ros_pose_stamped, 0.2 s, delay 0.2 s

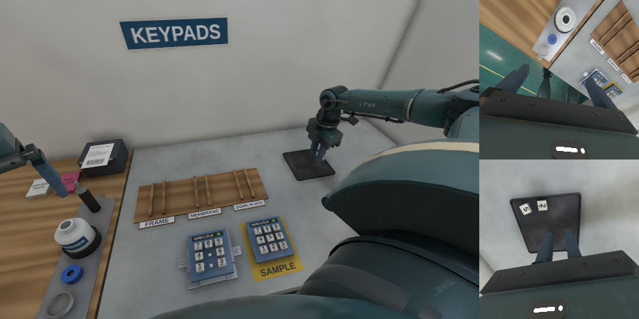R 362 -602 63, 0 0 -100, -95 30 0, 23. L 452 95 273, 0 0 -100, 0 -100 0, 110. Base. Head -39 42. Camera 95 -52 541, 58 -46 -67, -62 -78 0
right_pose: {position: {x: 0.3622, y: -0.6015, z: 0.0626}, orientation: {x: -0.590, y: 0.807, z: -0.002, w: 0.000}}
right_gripper: {position: 0.0230}
left_pose: {position: {x: 0.4522, y: 0.0947, z: 0.2733}, orientation: {x: 1.000, y: 0.000, z: 0.000, w: 0.000}}
left_gripper: {position: 0.1100}
base: {forward: 0.0000, left: 0.0000, turn_left: 0.000}
head: {pan: -0.674, tilt: 0.734}

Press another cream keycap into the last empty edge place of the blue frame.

right_pose: {position: {x: 0.3670, y: -0.6582, z: 0.0391}, orientation: {x: -0.525, y: 0.851, z: -0.005, w: -0.002}}
left_pose: {position: {x: 0.4520, y: 0.0946, z: 0.2733}, orientation: {x: 1.000, y: 0.000, z: 0.000, w: 0.000}}
base: {forward: 0.0000, left: 0.0001, turn_left: 0.000}
